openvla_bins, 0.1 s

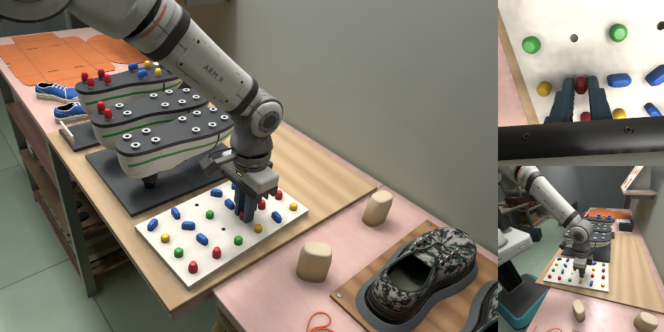R -9 92 753, -9 81 58, -64 -50 59, 16. Camera 558, 9 -80 -59

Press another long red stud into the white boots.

128 128 128 128 128 128 0
